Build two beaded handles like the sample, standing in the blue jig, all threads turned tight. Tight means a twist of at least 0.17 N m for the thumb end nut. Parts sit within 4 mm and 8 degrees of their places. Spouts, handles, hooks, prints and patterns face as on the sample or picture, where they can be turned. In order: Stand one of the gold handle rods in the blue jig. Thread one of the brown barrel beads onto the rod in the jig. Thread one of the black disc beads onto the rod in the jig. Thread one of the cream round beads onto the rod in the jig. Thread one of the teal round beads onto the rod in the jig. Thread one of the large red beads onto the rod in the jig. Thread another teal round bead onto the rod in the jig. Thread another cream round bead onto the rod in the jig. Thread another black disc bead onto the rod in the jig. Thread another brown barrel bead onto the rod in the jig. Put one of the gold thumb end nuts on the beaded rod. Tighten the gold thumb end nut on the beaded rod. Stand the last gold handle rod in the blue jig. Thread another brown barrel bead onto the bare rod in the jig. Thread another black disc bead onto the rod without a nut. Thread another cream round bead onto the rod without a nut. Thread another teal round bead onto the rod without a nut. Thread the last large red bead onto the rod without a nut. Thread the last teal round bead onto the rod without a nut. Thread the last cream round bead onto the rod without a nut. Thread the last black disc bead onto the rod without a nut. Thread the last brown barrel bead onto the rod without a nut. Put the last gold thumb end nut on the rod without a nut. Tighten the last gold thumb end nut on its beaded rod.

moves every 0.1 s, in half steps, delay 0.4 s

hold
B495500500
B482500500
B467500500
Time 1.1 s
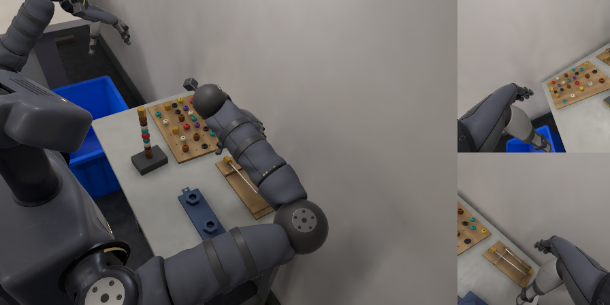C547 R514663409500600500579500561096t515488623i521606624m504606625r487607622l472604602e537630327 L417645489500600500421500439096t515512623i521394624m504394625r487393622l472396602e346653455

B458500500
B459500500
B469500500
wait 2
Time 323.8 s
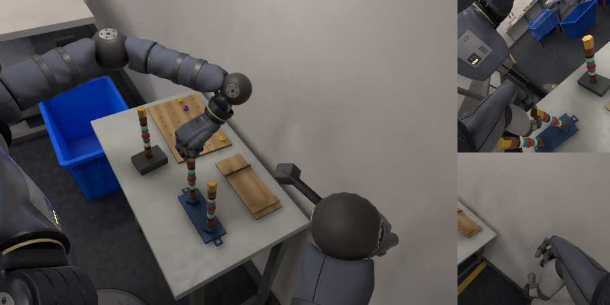C547 R552627316500600500579500561021t516522606i517573607m506544574r490540566l478539559e506607230 L484668401499600498592502539007t515469624i515438626m507455562r490458555l478458551e437612432

Lt500493498i501508498
L499500502500494500500t500499500i500501500
L499500502502470501500t500501500i500499500
L500500500502442501500t500502500i500498500
L499500502500420500500t501503500i500497500e455504542
L499500502500406500500t501506500i500494500m500500502r500501502l500501501
L499500502502398501500t500505500r501503503e427492554
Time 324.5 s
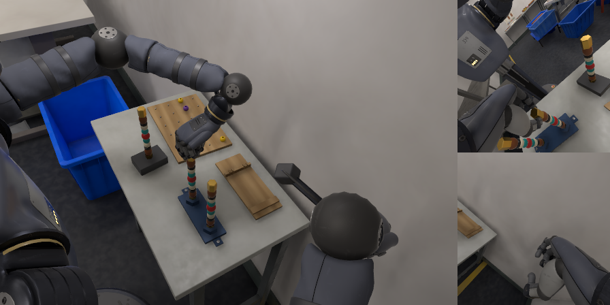C547 R552627316500600500579500561021t516522606i517573607m506544574r490540566l478539559e506607230 L484668401499600499590502543009t515470625i515437626m507455562r490458555l478458551e436612433

L499500502502398501500m500502507r500501506l501502505
L500498500500398500500m500502508r500501504l501501504
L500498500501398498500m499501508e417478541
L499498502501398498500r500499504l501501503
L500498500501400498500r500499504e432452520
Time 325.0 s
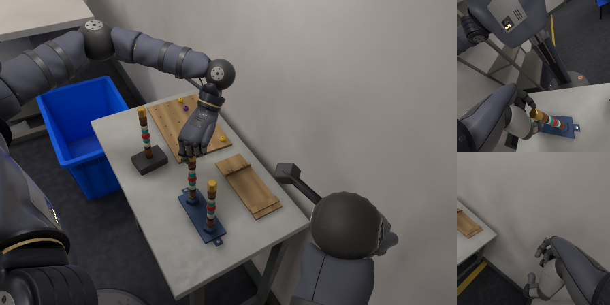C547 R552627316500600500579500561021t516522606i517573607m506544574r490540566l478539559e506607230 L484668401498600500531501595018t516476625i515431626m507455564r490460558l478459552e420612445

L500498500500410500500m500500501l501501503
L500498500500420500500m500500501r500500502l500500502e466428496
L501500498500428500500r500501501e487410481
L500498497500440500500
L498498499500448500500
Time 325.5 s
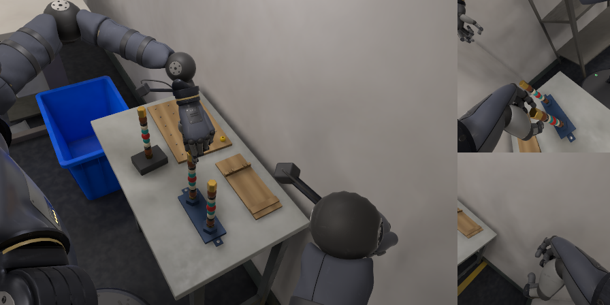C547 R552627316500600500579500561021t516522606i517573607m506544574r490540566l478539559e506607230 L484668401498600500442499582018t515476624i515430626m506457573r490459565l479461558e401602453

L499500502500450500500e511444471
L500500500502450501500e508484489
L500500500500440503500e507530510
L502500501500428500500e511558523
L500498503501420498500e528556513
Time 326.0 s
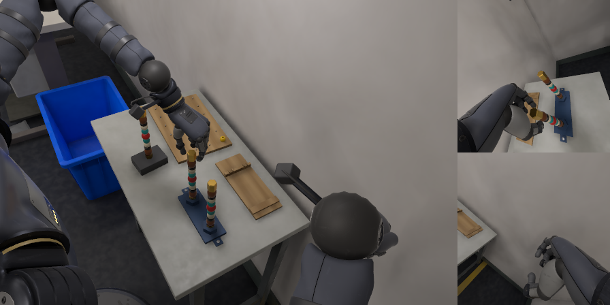C547 R552627316500600500579500561021t516522606i517573607m506544574r490540566l478539559e506607230 L484668401499600499407499537018t515477625i515430626m506457574r490460566l479461559e401582446

L502498501503410500500
L501500498502400501500
L502500497502398501500e585490453
L501500498502398501500
L500500500502396501500e582500443
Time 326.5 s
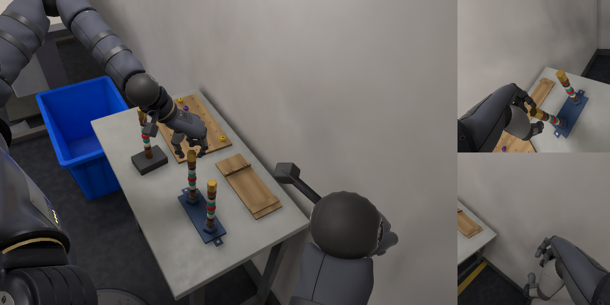C547 R552627316500600500579500561021t516522606i517573607m506544574r490540566l478539559e506607230 L484668402499600499403498474018t515477624i515430626m506457574r490460566l479461559e407591447

L497502500500402503500
L498500499502414504500e558498450
L498500499500434503500e540492457
L501498498502466501500
hold
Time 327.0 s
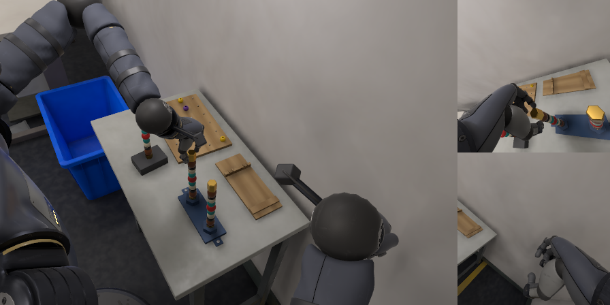C547 R552627316500600500579500561021t516522606i517573607m506544574r490540566l478539559e506607230 L484667401500600499464499407018t515477625i515430626m506457574r490460566l479461559e428591435

L497500500
hold
Lt500495500i500507500
L502500501
Lt500495500i500507500
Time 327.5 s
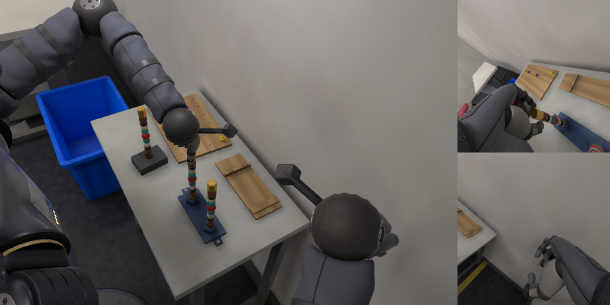C547 R552627316500600500579500561021t516522606i517573607m506544574r490540566l478539559e506607230 L484667401499600499502499400018t515477625i515430626m506457574r490460566l479461559e433590429

L500500503500502500500t500495500i501508500
L499500502498514499500i501507500
L500500500498538499500t500498500i500504499
L500502500498564499500t500494498i501507497m500500499r500500499l500499499
L499502502498584499500t500489497i501511496m500500497r500500497l501500498e447488541
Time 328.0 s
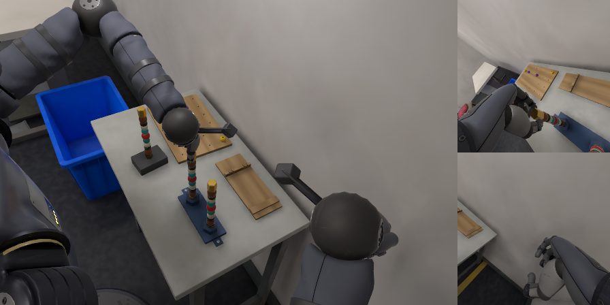C547 R552627316500600500579500561021t516522606i517573607m506544574r490540566l478539559e506607230 L484667401499600499502499400010t515472625i515436626m506457574r490460566l479461559e433590429

L499500502498596499500t500487496i502512496l501500497
L500500500498602499500t500487496i502513496m500500497r500500497l501500497
L500500500498602499500m500500497r500500497e416504553
L498500499498602499500t500488497m500500497r500500497l500500498
L498500499498598499500
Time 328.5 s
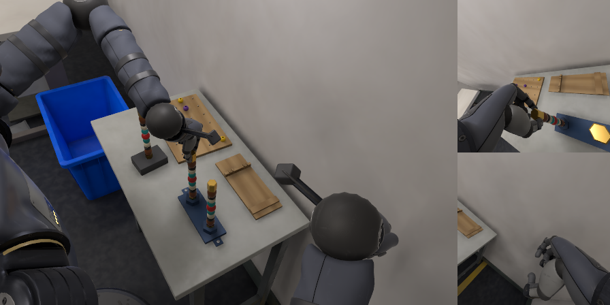C547 R552627316500600500579500561021t516522606i517573607m506544574r490540566l478539559e506607230 L484668401498600499451498413008t516471625i515440626m506456572r490460564l479461558e422588438

L500500500497586498500m500500497r500500497l500499498e441504524
L499500502497576498500e463486508
L500500500498570499500
L502500501498564499500m500500497r500499498l500499498
L502500501498562499500e486546520
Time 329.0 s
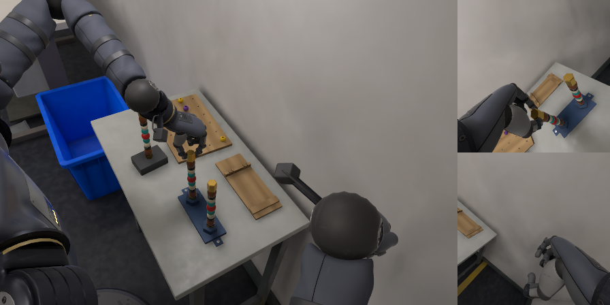C547 R552627316500600500579500561021t516522606i517573607m506544574r490540566l478539559e506607230 L484668401498600499401498487008t516471624i515440626m506456568r490460560l479461554e403590449

L502500501498562499500e490584527
L500500500498568499500m500499498r499499499l500499499e500608524
L499500502498576499500e512612514
L499502502500586500500e533594499
L498502499501594498500r500498499
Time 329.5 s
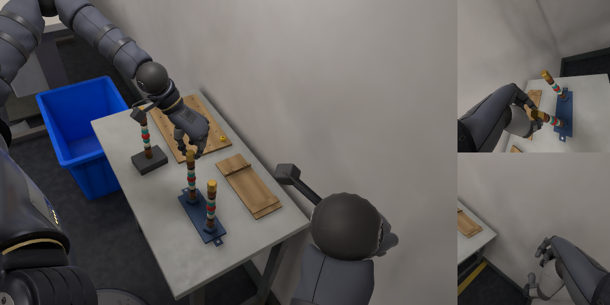C547 R552627316500600500579500561021t516522606i517573607m506544574r490540566l478539559e506607230 L484668401498600499412499547008t516471625i516440626m506456564r490459557l478459552e398598453

L500500497500600497500
L501500498498604499500
L500502500498604499500e587506457
L500502500500604500500e588492449
L500500500501602498500e586484446
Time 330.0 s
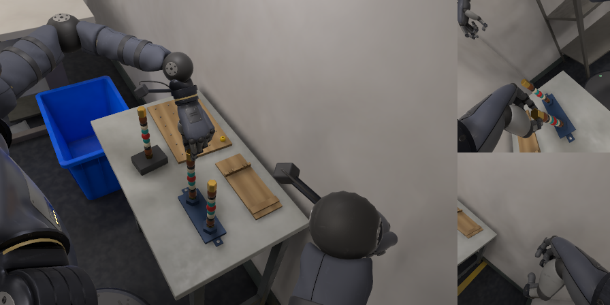C547 R552627316500600500579500561021t516522606i517573607m506544574r490540566l478539559e506607230 L484668401498600499460500592008t516471625i515440626m506455563r490458556l478458551e405617453

L500500500501602498500
Re498498499 L500500500501596498500e562476448
L498500499501584498500e552454454
L499500502503560500500e530456468
L499500502502528501500
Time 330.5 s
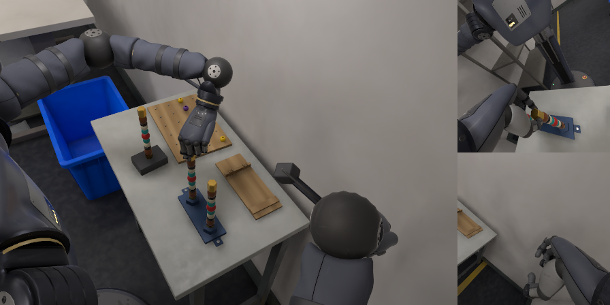C547 R552627316500600500579500561021t516522606i517573607m506544574r490540566l478539559e505607230 L484668401499600498559502581008t516471625i515440626m506455563r490457556l478458551e430618439

hold
hold
L499500502
hold
Lt499491497i501510497
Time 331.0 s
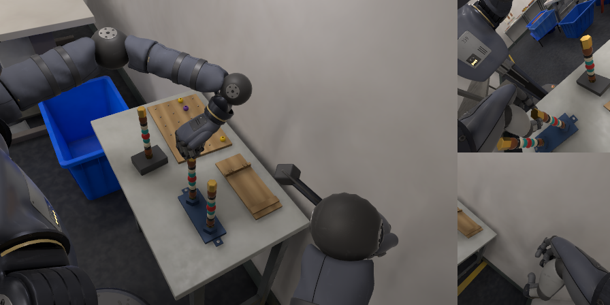C547 R552627316500600500579500561021t516522606i517573607m506544574r490540566l478539559e505607230 L484668401499600499592502539008t516471624i515440626m506455563r490457556l478458551e437612432

Lt500497499i501503499
L499500502500494500500t500501500i500499500
L500500500500470500500t500502500i500498500e489498512
L500500500500442500500t500503500i499497500
L499500502502420501500t500504500i499496500e457502540
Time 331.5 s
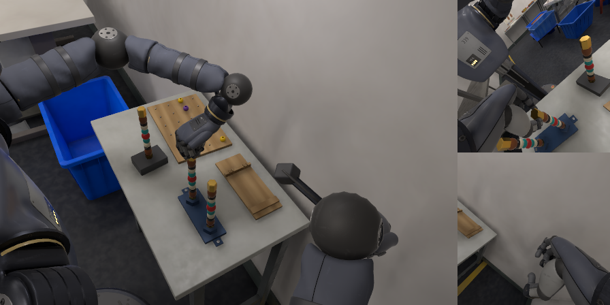C547 R552627316500600500579500561021t516522606i517573607m506544574r490540566l478539559e505607230 L484668401498600499592502539009t516471624i515440626m506455563r490457556l478458551e437612432

L499500502502406501500t500506500i500492499m500501505r500502504l500502504
L499500502500400500500t500502500i500494499m500501504l500501503e426496555
L500500500500398500500m500501507r500502507l501502506
L500498500500398500500i500499500m500500506r500500504l501500503e416488548
L500500500501398498500m500500506r500500502l500500503
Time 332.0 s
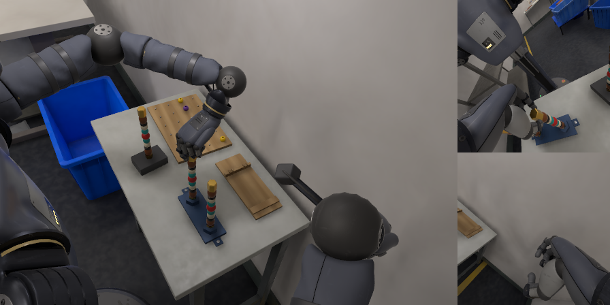C547 R552627316500600500579500561021t516522606i517573607m506544574r490540566l478539559e505607230 L484668401498600499565502576015t515475624i515435626m506455563r490457556l478458551e428612440

L502498501503398500500m500501503r500500502l500500502e421468532
L500498500500400500500m500500502e432450520
L500498500500408500500r500500502
L500498497501416498500r500500502l501500501e467426494
L501498498501426498500e487404476
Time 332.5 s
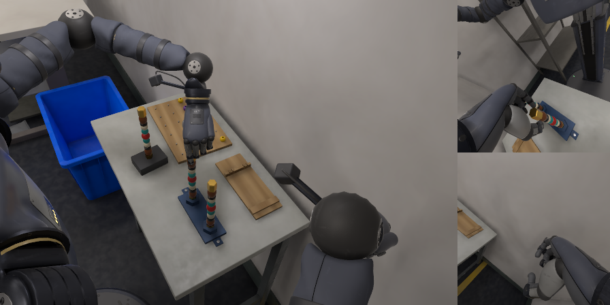C547 R552627316500600500579500561021t516522606i517573607m506544574r490540566l478539559e505607230 L484668401498600500476500597018t515476624i515430625m506457572r490459563l478460557e407608451

L500498500500438500500m500500501
L500498500500448500500e510426465
L498500499499450502500e511460478
L498502499499446502500l500501501e506500499
L500500500502438501500e506538516
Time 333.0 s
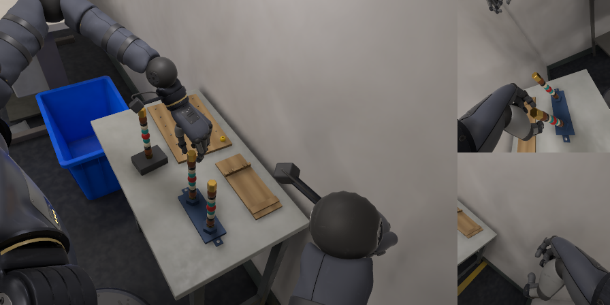C547 R552627316500600500579500561021t516522606i517573607m506544574r490540566l478539559e505607230 L484668401499600499417499556018t515476624i515430625m506457574r490459566l479460559e400591450

L503498502503430500500e513558519
L503498502501420498500
L502500501500408500500
L501498498502400501500e578490460
L501500498502398501500
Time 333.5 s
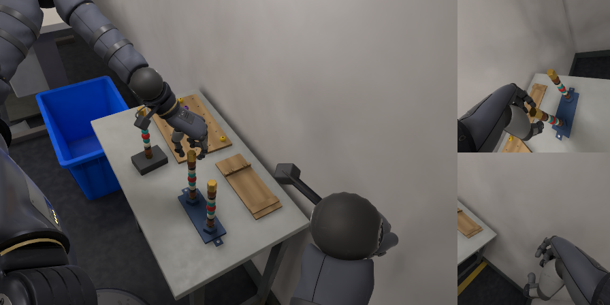C547 R552627316500600500579500561021t516522606i517573607m506544574r490540566l478539559e505607230 L484668401498600499400498503018t515476624i515430625m506457574r490459566l479461560e403588448

L501500498502398501500e587492444
L500502500500396503500
L498500499502404504500e570504447
L498502499502416504500
L498500499502442501500
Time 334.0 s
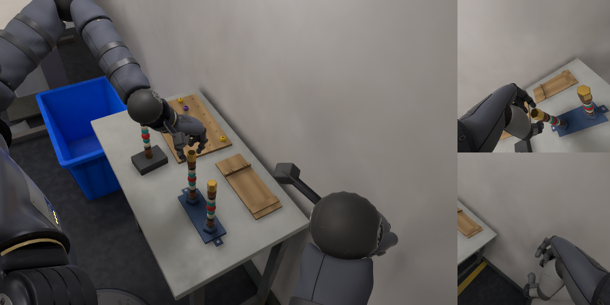C547 R552627316500600500579500561021t516522606i517573607m506544574r490540566l478539559e505607230 L484668401499600498434498425018t515476624i515430625m506457574r490459566l479461560e421589439

L498500499500472500500
hold
hold
hold
hold
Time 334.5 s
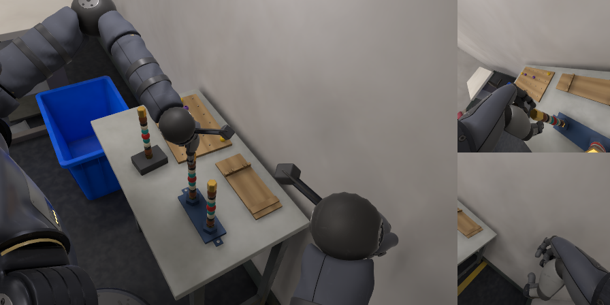C547 R552627316500600500579500561021t516522606i517573607m506544574r490540566l478539559e505607230 L484668401499600499497499400018t515476624i515430625m506457574r490459566l479461560e433591430

L499500502t500496500i500504500
L498500503500502500500t500495500
Li500504500
L499500502500506500500t500496500i500505500
L500500500500530500500t499496500
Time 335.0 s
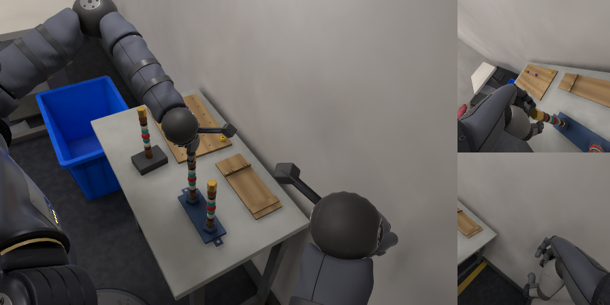C547 R552627316500600500579500561021t516522606i517573607m506544574r490540566l478539559e505607230 L484668401499600499501499400018t515476624i515430625m506457574r490459566l479461560e433591430

L500500500500556500500t499496500i500505500e469486522
L499500502498580499500t499501500i500503500
L499500502498594499500t500497499i501505499m500500499l500499499e435490547
L499500502498600499500t500492497i501508497m500500497r500500498l500499498
L500500500498602499500t501487496i502510496r500500497l501500497e417506554
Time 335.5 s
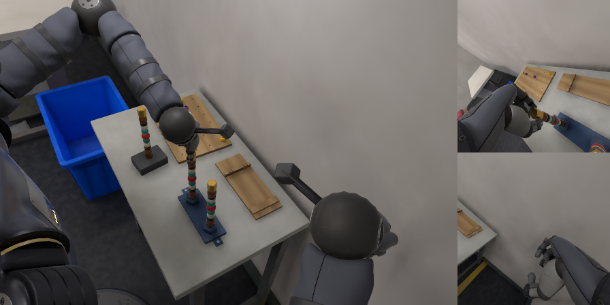C547 R552627316500600500579500561021t516522606i517573607m506544574r490540566l478539559e505607230 L484668401499600499485499401009t515470625i515436626m506457574r490459566l479461560e429589433

L500500500498602499500m500500497r500500497l501499497
L498498499498600499500i501510497m500500497r500500497e419510541
L498498499497590498500t500489497i501510497m500500497r500500497l501500498
L500500500497580498500m500500497r500500497l500500498e457490511
L502500501498572499500
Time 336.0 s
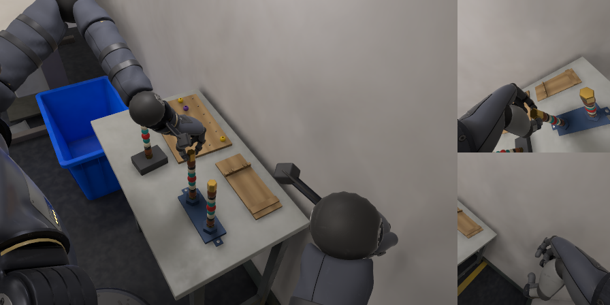C547 R552627316500600500579500561021t516522606i517573607m506544574r490540566l478539559e505607230 L484668401498600499414498449007t516469624i516438625m507457572r490459564l479461557e410590446

L502498501498566499500m500500497r500499497l500500498
L503498500498562499500e487534515
L502498501498560499500m500500497r500499497l500499498e490572525
L500498500498566499500e496602527
L499500502498574499500e510612517
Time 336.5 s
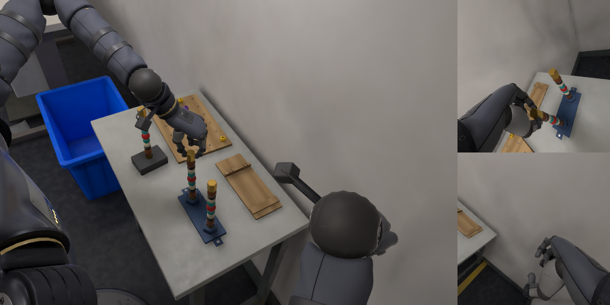C547 R552627316500600500579500561021t516522606i517573607m506544574r490540566l478539559e505607230 L484668401498600499403498523007t516469624i515437625m507456568r490459560l479460554e400589450

L499500502498582499500i502511497m500499498r499499499l500499499e528602503
L498500499498592499500
L500500497500600497500
L501500498500602497500
L501500498498602499500e586510458
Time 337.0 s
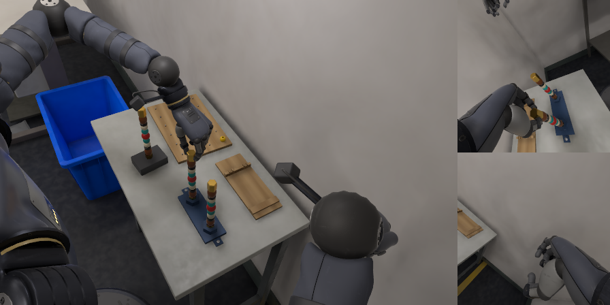C547 R552627316500600500579500561021t516522606i517573607m506544574r490540566l478539559e505607230 L484668402498600499434500576007t516469624i515437625m507456564r490458557l478459552e401613454

L498500499500602500500
L498500499501604498500e580482449
L498500499501604498500
L500498500501598498500e568472446
L499498502500586500500e550460454
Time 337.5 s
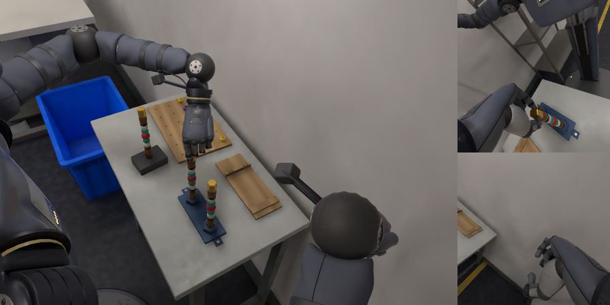C547 R552627316500600500579500561021t516522606i517573607m506544574r490540566l478539559e505607230 L484668401499600498520502598008t516469624i516437625m507455563r490458556l478458551e421620445

L498500503503568500500e536456464
L499500502503538500500
hold
hold
hold
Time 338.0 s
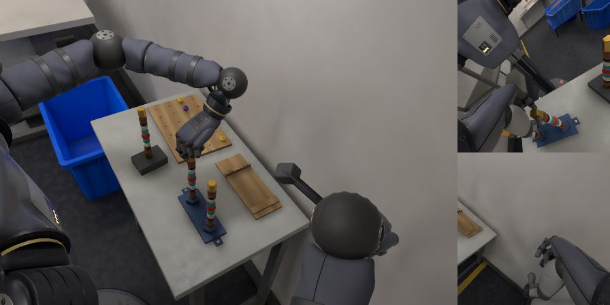C547 R552627316500600500579500561021t516522606i517573607m506544574r490540566l478539559e505607230 L484668401499600498588502548007t515469624i516437625m507455563r490458556l478458551e436612433

hold
Lt501493498i501507498
L498498499500494500500t500498500i500502500
L498498499500470500500t500501500i500499500
L499500502500442500500t500502500i500498500e473502527
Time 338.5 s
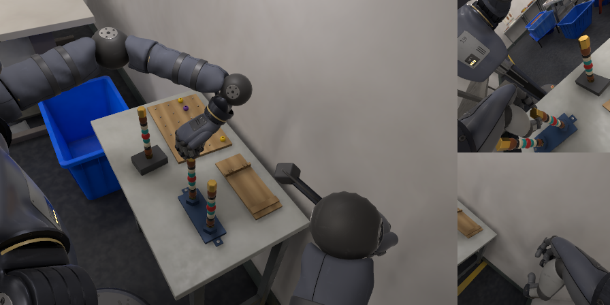C547 R552627316500600500579500561021t516522606i517573607m506544574r490540566l478539559e505607230 L484668401499600499592501538007t515469624i516437625m507455563r490458556l478458551e437612432

L499500502500418500500t500503500i500497500
L499500502500402500500t500504500i500496500e438500552
L499500502500396500500
L499498502502396501500i500498500m500501503r500501502l500501501e421490552
L500498500500396500500t500502500i500498500m500501506r501503503l501502505
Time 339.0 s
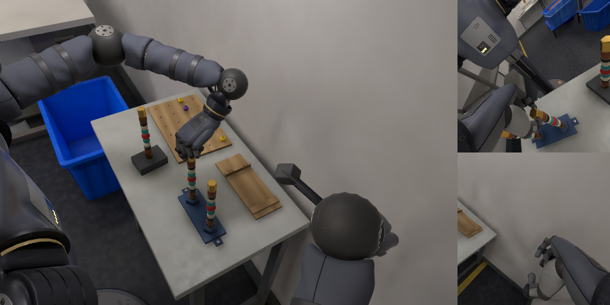C547 R552627316500600500579500561021t516522606i517573607m506544574r490540566l478539559e505607230 L484668401499600499571501570011t515471624i516435625m507455563r490458556l478458551e431612437

L500500500500396500500m500500507r500501506l500501503e418476540
L500500500500396500500m500500506r500501504l501502503
L500498500501398498500m499500505l501502503e430448519
L498498499501410498500m499500502r500500502
L498498499500424500500m500500502r500500502e470428494
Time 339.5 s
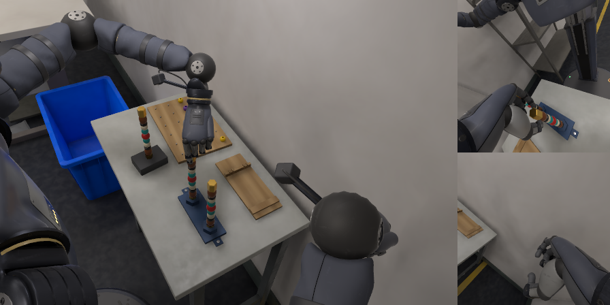C547 R552627316500600500579500561021t516522606i517573607m506544574r490540566l478539559e505607230 L484668401498600499483500598017t515475624i516431625m507456568r490460560l478460555e411609450

L501498498500432500500m500500502r500500502l500500502e493408475
L501498498500440500500i499500500r500500502
L500498500500448500500r500500502l500499501
L497500500500452500500l500499501e510448473
L498500499500452503500e503488495
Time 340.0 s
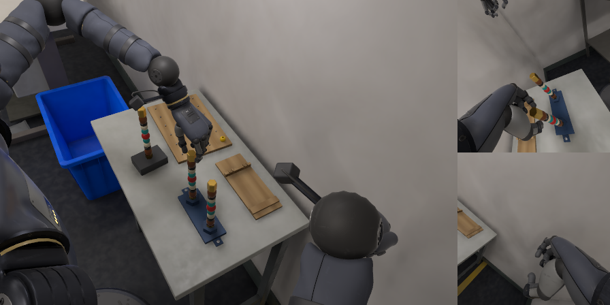C547 R552627316500600500579500561021t516522606i517573607m506544574r490540566l478539559e505607230 L484668401498600499421499562017t515476624i516430625m506457573r490460563l479462558e400597452

L500502500500442503500e504530515
L502500501500428500500e510560524
L503498502501416498500e527556514
L502498501503406500500
L501500498502398501500e577496464
